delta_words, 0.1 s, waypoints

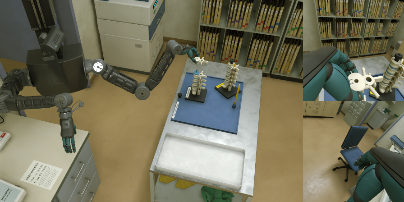R -423 1278 939, 3 100 -2, 9 -3 -100, 96, tips 15 -12 123, 21 106 124, 4 106 125, -13 107 122. L 272 1293 1607, 59 78 -20, -31 0 -95, 37, tips 15 -19 124, 23 -71 125, 6 -71 125, -10 -43 55. Base. Camera 1604, -1 72 69, 100 2 0

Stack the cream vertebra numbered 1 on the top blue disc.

R right 1t500500500 L down 5 near 26 tipaway 0 close 14t501484497i499509498m500507498r500501501 B500500500
